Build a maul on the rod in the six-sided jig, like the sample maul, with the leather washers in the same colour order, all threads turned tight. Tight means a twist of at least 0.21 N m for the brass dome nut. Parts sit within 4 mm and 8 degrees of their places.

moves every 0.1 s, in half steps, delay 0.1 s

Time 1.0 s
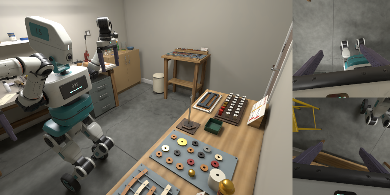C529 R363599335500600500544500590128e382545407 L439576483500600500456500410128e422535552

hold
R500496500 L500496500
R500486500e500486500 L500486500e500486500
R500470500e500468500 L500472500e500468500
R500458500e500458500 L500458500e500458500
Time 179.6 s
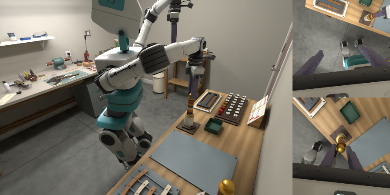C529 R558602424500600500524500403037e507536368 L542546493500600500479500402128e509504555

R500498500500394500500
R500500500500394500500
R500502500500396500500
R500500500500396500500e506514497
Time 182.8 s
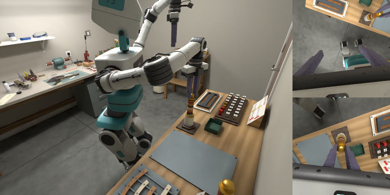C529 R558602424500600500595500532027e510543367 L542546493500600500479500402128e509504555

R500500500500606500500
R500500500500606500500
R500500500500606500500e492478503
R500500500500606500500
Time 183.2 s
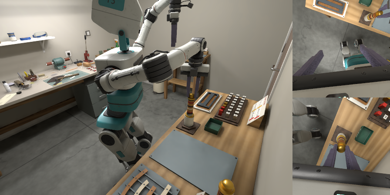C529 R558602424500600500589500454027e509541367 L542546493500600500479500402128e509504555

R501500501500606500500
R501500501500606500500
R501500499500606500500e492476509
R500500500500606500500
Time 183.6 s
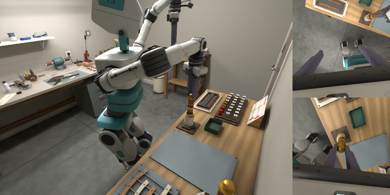C529 R558602424500600500528500404027e507536368 L542546493500600500479500402128e509504555

R500500500499606499500
R500500500499606501500
R501500499500606500500
R501500499500606500500e491474513
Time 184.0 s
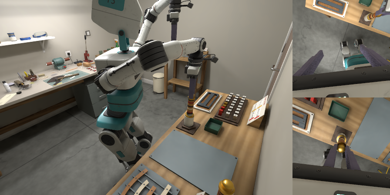C529 R558602424500600500450500413027e505532370 L542546493500600500479500402128e509504555

R501500499499606501500
R500500500499606501500
R500500500499608499500
R500500500499608499500
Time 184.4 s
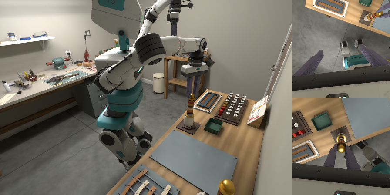C529 R558602424500600500403500475028e504526373 L542546493500600500479500402128e509504555

R500498500500600500500
R501498501500562500500
R500498500500524500500
hold
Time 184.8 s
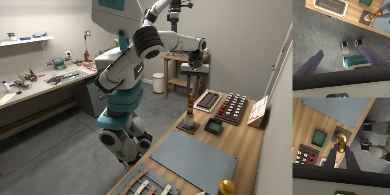C529 R558602424500600500408500540026e502522376 L542546493500600500479500402128e509504555

hold
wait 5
R500496500500502500511
hold
hold
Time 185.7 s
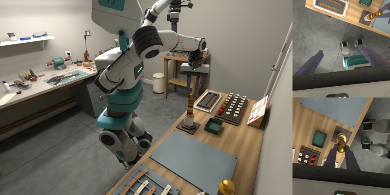C529 R558602424500600500409500542026e502522376 L542546493500600500479500402128e509504555

hold
hold
R500502500
hold
hold
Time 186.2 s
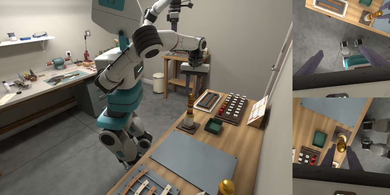C529 R558602424500600500409500542037e502522376 L542546493500600500479500402128e509504555

hold
hold
hold
R500502500
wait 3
R500488500
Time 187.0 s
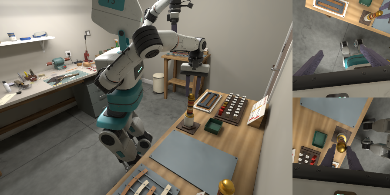C529 R558602424500600500409500542037e502522376 L542546493500600500479500402128e509504555

R499474501
R499454501
R496440499e482476508
R479440497
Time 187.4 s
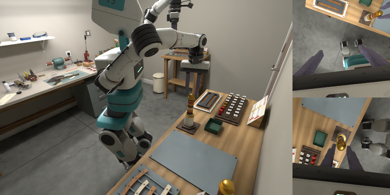C529 R557595424500600500409500542037e499519377 L542546493500600500479500402128e509504555

R459448495
R439456492
R427462490
R426466489
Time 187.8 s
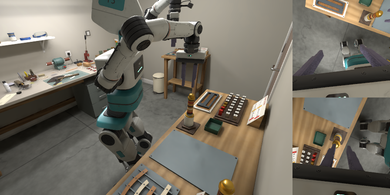C529 R549585423500600500409500542037e492515374 L542546493500600500479500402128e509504555

R430468490
R449476493
R467486497
R486496498
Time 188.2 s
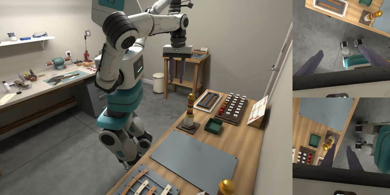C529 R535578421501600500409501542037e481512368 L542546493500600500479500402128e509504555

hold
R500500500
hold
hold
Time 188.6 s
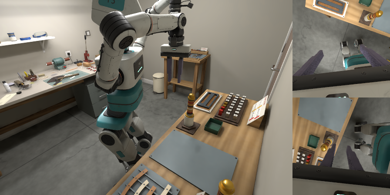C529 R533577421500600500409500542037e480512367 L542546493500600500479500402128e509504555

hold
hold
hold
hold
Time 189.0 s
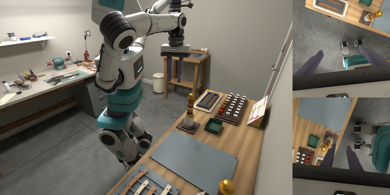C529 R533577421500600500409500542037e480512367 L542546493500600500479500402128e509504555

hold
hold
hold
hold
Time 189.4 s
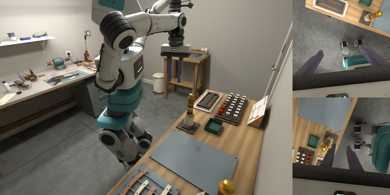C529 R533577421500600500409500542037e480512367 L542546493500600500479500402128e509504555

done
